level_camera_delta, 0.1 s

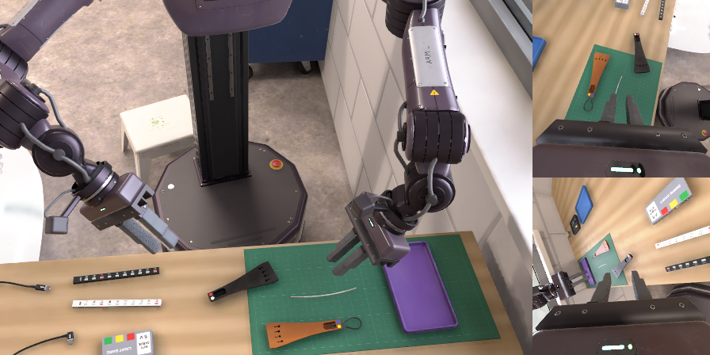R -147 698 441, 63 73 -26, -71 68 19, 36. L 140 751 439, -54 83 -16, -29 0 96, 16. Camera 836, 2 77 64, 100 -3 0

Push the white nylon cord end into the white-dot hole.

R514516490526512501500 L492514483503499493500
